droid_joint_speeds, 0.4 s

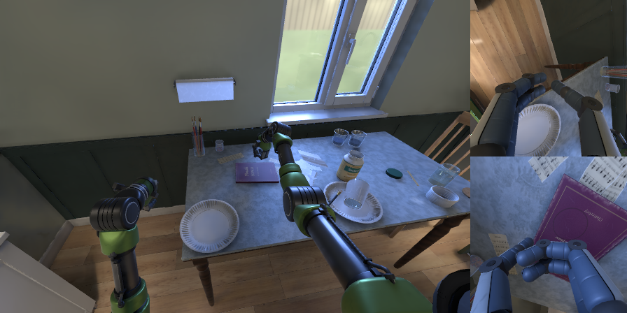R joints 8 61 44 -154 64 -32, 854 -264 806, 12 9 -99, -92 -38 -14, 0, tips 0 -33 145, 12 -22 98, -12 -22 98. L joints -1 14 136 9 -79 157, 596 209 891, 56 11 -82, 79 -39 48, 7, tips 0 13 145, 12 -12 147, -12 -12 147. Torso joints 378. Camera 121 -14 1398, 79 -13 -60, -16 -99 0

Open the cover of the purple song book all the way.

[0.00, 0.02, -0.05, -0.02, -0.04, 0.01, 1.00, 0.000, 0.000, 0.000, 0.000, 0.000, 0.000, 0.000, 0.000, 0.000, 0.00, 0.00, 0.01, -0.01, 0.00, 0.01, 0.94, 0.000, 0.000, 0.000, 0.000, 0.000, 0.000, 0.000, 0.000, 0.000, 0.000]
